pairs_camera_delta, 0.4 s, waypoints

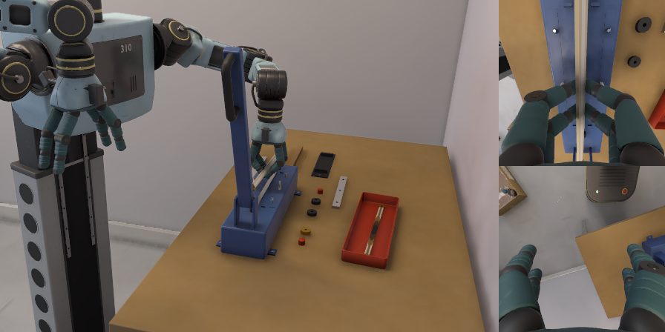R -280 -24 914, -3 92 38, 57 -30 77, 112, tips 19 -66 131, 19 66 131, -19 66 131, -19 -66 131. L 45 14 1346, -3 94 35, 96 13 -24, 0, tips 19 5 129, 19 -5 128, -19 -5 127, -19 5 128. Base. Camera 640, 3 -92 -38

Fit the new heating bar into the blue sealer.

R: position x=+0 y=+0 z=+0 | L: position x=+0 y=+10 z=+4 thumb thumb_x=+0 thumb_y=-5 thumb_z=-2 index index_x=+0 index_y=+8 index_z=-3 middle middle_x=+0 middle_y=+6 middle_z=-2 ring ring_x=+0 ring_y=-7 ring_z=-3
